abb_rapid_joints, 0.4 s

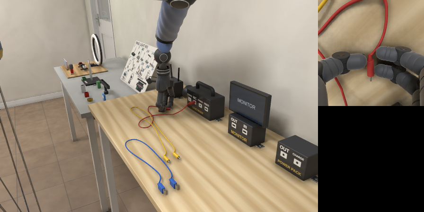R joints 70 50 -101 87 -63 -11 119, 734 -412 2, 0 0 -100, 99 12 0, 12, tips 0 -18 159, 15 16 160, -15 16 160. Torso joints 889. Base. Camera -352 -1015 558, 79 46 -40, 48 -87 -5
MoveAbsJ [70.4,50.4,-100.8,87.3,-63.4,-11.3,118.8], vmax, fine, tool0;
g_MoveTo 11.7;
Set_thumb [0.0,-17.8,158.7];
Set_index [15.2,16.4,160.1];
Set_middle [-15.2,16.2,160.0];
Set_torso [888.5];
Set_base [0.0,0.0,0.0];

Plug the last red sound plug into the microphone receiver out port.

MoveAbsJ [70.4,50.2,-100.9,87.1,-63.6,-11.3,118.8], vmax, fine, tool0;
g_MoveTo 7.8;
Set_thumb [0.0,-17.5,158.9];
Set_index [15.2,9.1,160.4];
Set_middle [-15.2,14.8,159.8];
